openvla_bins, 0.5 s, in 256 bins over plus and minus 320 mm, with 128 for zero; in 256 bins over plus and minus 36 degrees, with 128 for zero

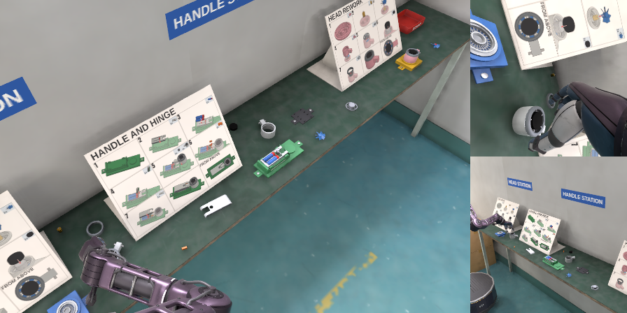R -348 269 1015, 21 28 94, -88 -37 30, 45, tips 13 0 105, 12 78 105, 6 36 62, -8 34 56, -18 33 50. Base. Camera 1025, 0 -63 -78

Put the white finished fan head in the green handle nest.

130 132 138 128 128 128 141 128 128 128 128 128 128 128 128 128 128 128 128 128 128 128 128 128 128
